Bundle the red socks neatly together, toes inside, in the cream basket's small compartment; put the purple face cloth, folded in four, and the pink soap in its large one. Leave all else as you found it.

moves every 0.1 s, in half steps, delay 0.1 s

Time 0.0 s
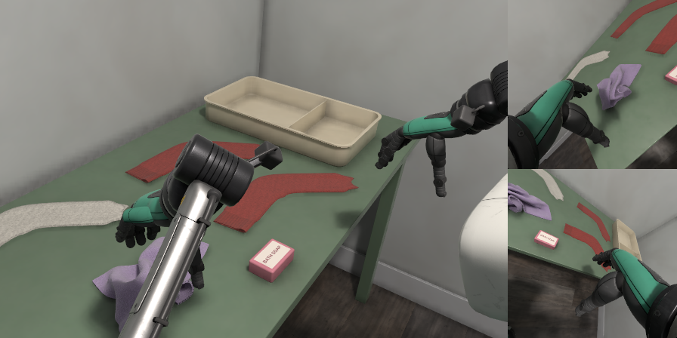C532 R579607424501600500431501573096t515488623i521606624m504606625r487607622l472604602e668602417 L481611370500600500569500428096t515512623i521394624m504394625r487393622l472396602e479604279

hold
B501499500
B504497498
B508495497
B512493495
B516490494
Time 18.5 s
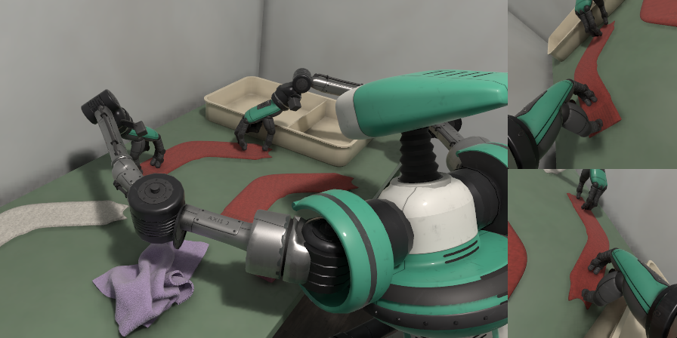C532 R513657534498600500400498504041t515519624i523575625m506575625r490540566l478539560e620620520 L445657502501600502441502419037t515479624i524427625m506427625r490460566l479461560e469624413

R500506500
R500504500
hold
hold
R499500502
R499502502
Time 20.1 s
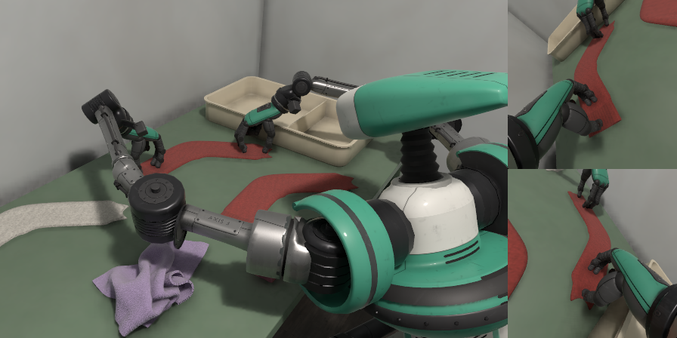C532 R513659534498600500400498504041t515519624i523575625m506575625r490540566l478539560e620621520 L446657501500600502441502419037t515479625i524427625m506427626r490460566l479461560e469624413

R494506501t501514498i500494499m500494499r500500497l501500497 L504506505t501486497i500506499m500506498r500500497l500500497
R494506501t502518497i499492499m500492498l501500497 L504506505t502484496i499508499m500507498
R494506501t501515497i499492499m500493498r500500497l501500497 L504504505t501488497m500506499r500500497l501500497
R494504501t501509498i500493499m500494499r500500497l501501497 L502504504t501492498i499506499m500506499r500500497
R494504501t500506498i500494499m500495499r500500497 L502504504t500495499i500505499r500500497l501499498
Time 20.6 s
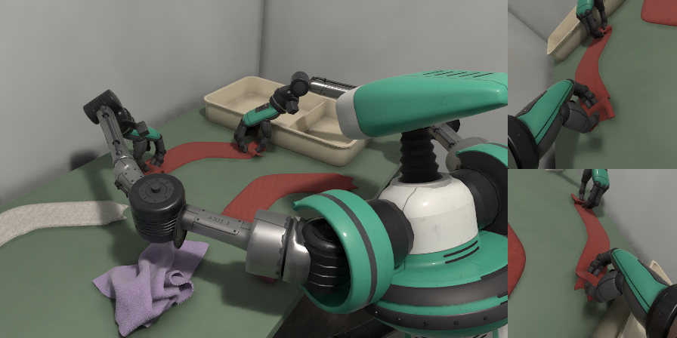C532 R512659534498600499400498504016t516536622i523567624m506567623r490540563l479539556e619621520 L446657503501600502441502419012t516462621i523435624m506435623r490460563l479461557e469624414

R494504501t500505499i500495500m500495500r500500497l500500498 L502504504t500496499i500504499m500504499r500500497l500500498
R494504501i500496500m500496500r500500497l500500498 L502504504t500496500i500504500m500503500l500500498
R494506501t500503500i500496500m500496500l500500498 L505506504m500503500r499500497l500500498
R494506501t500504499i500496499m500496499r500501498l500501498 L505506504t500496499i500504500m500503500l500499498
R494506501t500504499i500496499m500496499 L502506504t500495499i500504500m500504500r500499498
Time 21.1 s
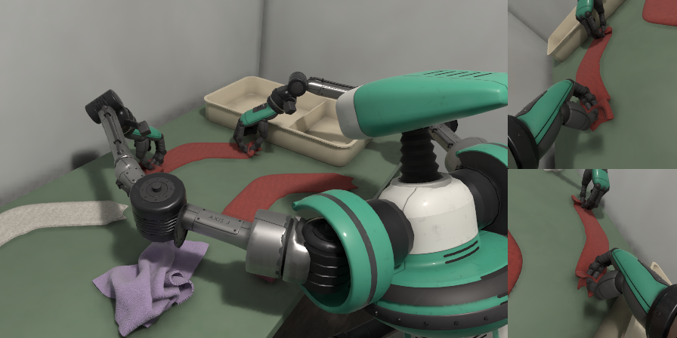C532 R510660534497600499400497504002t517543620i523560624m506560623r490540559l479540553e617621519 L447658504501600502441502419001t517457621i523441624m506440623r490460559l479460553e469625414

R493506502t500505499r500501499l500501499 L502506504t500495498i500504499l500499499
R493506502m500497500r499501499l500501499 L504506505t500494498i499504499m500504499r500498499l500499499
R494506501i499497500m500497500 L504508505t500493498
R493506500t500506498i499496500m500496499r500501499 L504506505
Rt500507498r500502499 L501506506i500504499m500503499r499499499
